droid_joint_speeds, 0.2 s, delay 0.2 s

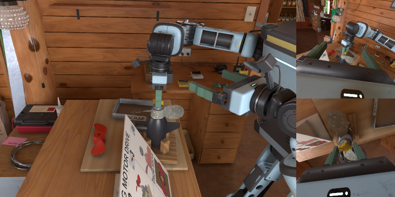R joints 107 36 -86 97 94 -96 -103, 481 -174 243, 0 0 -100, -27 -96 0, 46. L joints 54 30 -18 132 -106 58 2, 418 63 428, 41 -91 -7, -91 -41 2, 110. Torso joints 496. Camera 679 519 658, -20 -85 -49, -98 21 3

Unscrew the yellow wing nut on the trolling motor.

[0.00, -0.01, 0.00, 0.02, -0.03, -0.01, 2.10, 0.58, 0.00, 0.00, 0.00, 0.00, 0.00, 0.00, 0.00, 0.00, 0.000]
